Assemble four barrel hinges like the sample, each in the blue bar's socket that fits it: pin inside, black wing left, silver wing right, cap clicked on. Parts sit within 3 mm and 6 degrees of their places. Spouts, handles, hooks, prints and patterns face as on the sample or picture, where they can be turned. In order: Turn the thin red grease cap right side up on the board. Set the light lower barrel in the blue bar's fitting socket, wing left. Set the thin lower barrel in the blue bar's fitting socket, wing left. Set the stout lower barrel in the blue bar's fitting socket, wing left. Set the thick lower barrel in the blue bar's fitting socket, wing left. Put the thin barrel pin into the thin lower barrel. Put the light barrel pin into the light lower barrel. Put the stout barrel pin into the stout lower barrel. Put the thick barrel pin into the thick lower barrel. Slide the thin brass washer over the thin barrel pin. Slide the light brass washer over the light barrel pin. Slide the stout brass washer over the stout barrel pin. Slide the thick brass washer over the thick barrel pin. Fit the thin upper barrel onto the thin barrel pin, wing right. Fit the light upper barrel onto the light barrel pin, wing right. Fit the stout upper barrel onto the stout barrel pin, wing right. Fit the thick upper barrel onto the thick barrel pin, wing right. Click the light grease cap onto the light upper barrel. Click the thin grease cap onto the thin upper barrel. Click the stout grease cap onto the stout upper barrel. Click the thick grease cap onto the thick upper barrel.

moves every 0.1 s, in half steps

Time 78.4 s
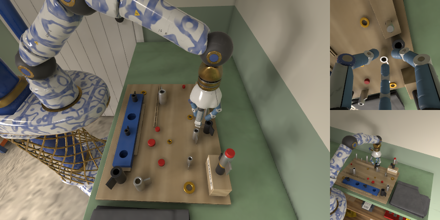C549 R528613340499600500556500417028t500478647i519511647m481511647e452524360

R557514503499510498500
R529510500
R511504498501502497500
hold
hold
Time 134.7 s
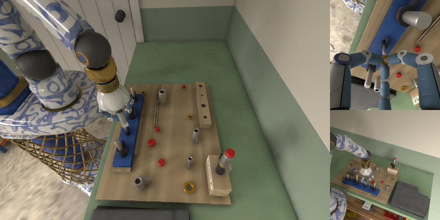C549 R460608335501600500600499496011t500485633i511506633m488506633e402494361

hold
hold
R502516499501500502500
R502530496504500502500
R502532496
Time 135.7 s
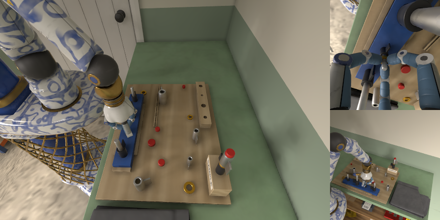C549 R460621335499600502600501496011t500485633i511506633m488506633e409498352

R500522500
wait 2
Rm511494492
R500500500t500504497i494497496m505497496
Rt500499500i500499500m500499500
Ri501500500m499500500
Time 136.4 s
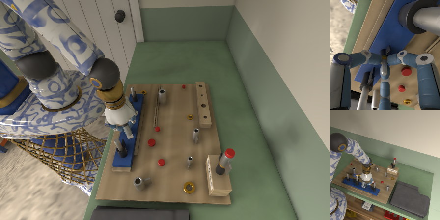C549 R461623335500600502600500496012t500485633i511507633m488507633e410499351

Rt500498500i502501500m498501500
Rt500497500i503502500m497502500
R500496500t500496500i505503500m496503500
R500482500t500492500i509505500m492505500
R500464500t500489501i511506500m490506500
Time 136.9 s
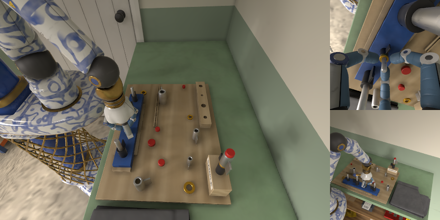C549 R460620335500600502600501496026t500478633i518510633m482510633e409498352

R501440502t500492500
R509420506
R527416516
R547424527498500501500
R558436533
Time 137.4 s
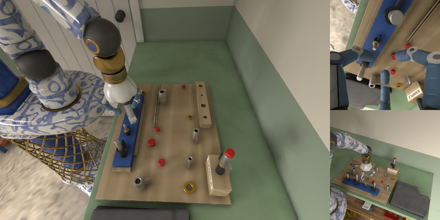C549 R467601339500600501600500496040t500472633i524514633m476514633e403494361

R560446537
R549464530499500498500
R535482520
R518494509
hold
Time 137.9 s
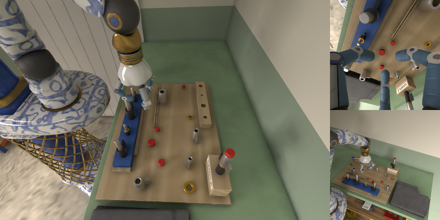C549 R477595345500600500600500496040t500472633i524514633m476514633e406495361

hold
hold
R516510509t500496501i504502501m496502501
R534520518501500502500t500492505i509505507m491505507
R556534530t500486513i513508514m486507514e552524463
R570544540503500501500t500485512i513507512m487507512
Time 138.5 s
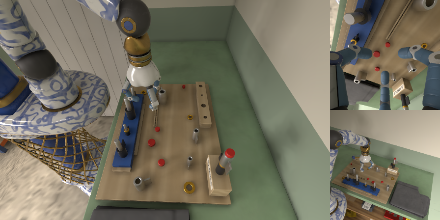C549 R483599348499600500600501496058t500464639i533519640m468519640e412498357

R579550546503500501500
R582552549503500501500
R581554547i501501500m499501500
R579556546502500499500
R574560542504500499500
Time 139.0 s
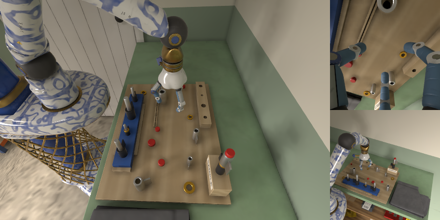C549 R503612360498600502600503496077t500453647i541523647m460523647e434510352

R569564539
R547556527502500499500
R524544515
R509524506
hold
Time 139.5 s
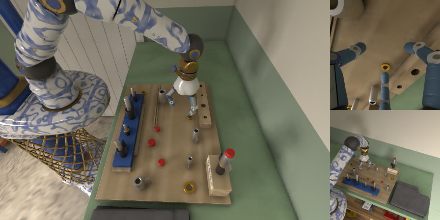C549 R514625367497600504600503496078t500453646i541524647m459523646e447521352

hold
hold
hold
R500500500
R500504500
R500514500
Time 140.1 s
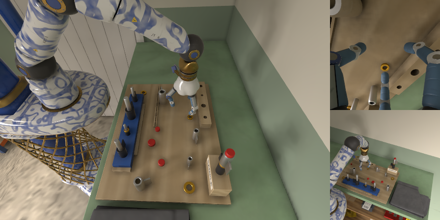C549 R514625367498600504600503496078t500453646i541524647m459523646e447521352

R500522500
R500522500
R500518500
R500510500
R498504501
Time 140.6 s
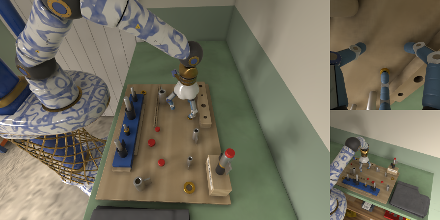C549 R514630367498600504600503496077t500453646i541524647m460523646e449523352

R495500503
R491500508
R491498511
R492498510
R494500506
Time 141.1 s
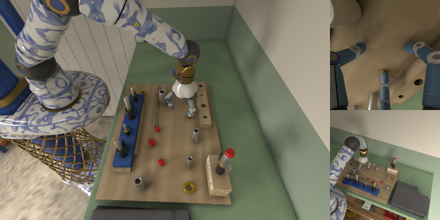C549 R512630369498600504600502496078t500453646i541524647m459524646e448522353

R497500502
R498494501
R498488501
R500478500
R500472500
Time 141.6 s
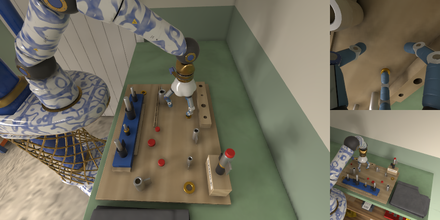C549 R512628369498600504600503496078t500453646i541524647m459524646e447520353

R500480500
R500492500
hold
hold
R505500489t500503500i498499500m502498500
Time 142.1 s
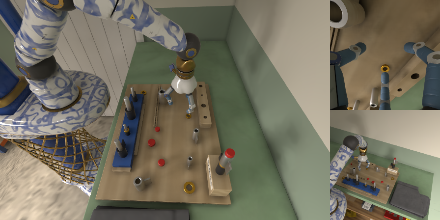C549 R512625369498600504600503496078t500453646i541524647m459524646e446519353

R510500479t500508494i493496494m507496494
R515500471499500498500t500511490i490494489m510494489
R516500473496500498500t500512487i490494487m511494487
R514502474t500511491i490494491m510494491
R514504474496500498500i496498496m504498496
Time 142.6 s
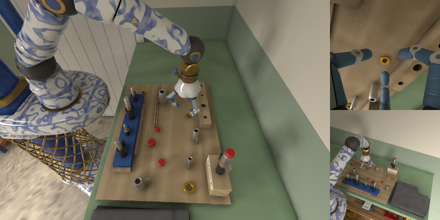C549 R516625363498600503600502496048t500468634i528516634m472516634e447521352

R512510475t500504499i496498499m503498499
R510518479496500498500t500502501i499499499e508514487
R507524486t500496505i495497498m505497498
R503524491t500493504i498499500m502499500
R501516497t500501498
